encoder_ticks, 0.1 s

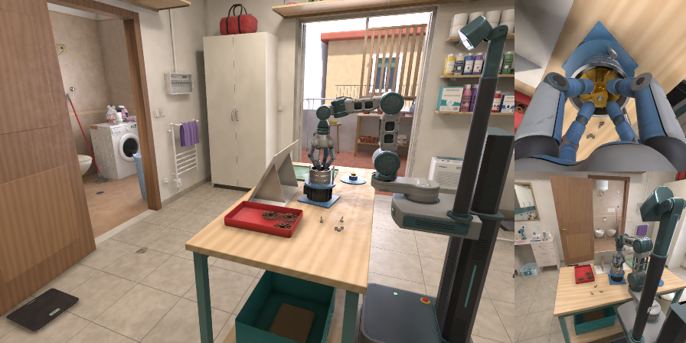R joints -2 -3 -6 112 1 74 -162, 520 34 189, 0 -1 -100, -97 22 0, 33, tips 0 -26 157, 26 0 157, 0 26 157, -25 0 157. Torso joints 581. Base. Camera 291 1434 585, 36 -88 -29, -93 -38 -1
2020,2009,1984,3323,2062,2885,200,33,0,-26,157,26,0,157,0,26,157,-25,0,157,581,0,0,2048

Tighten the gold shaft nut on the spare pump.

2017,2013,1984,3323,2062,2885,216,28,0,-22,157,22,0,157,0,21,157,-21,0,157,581,0,0,2048
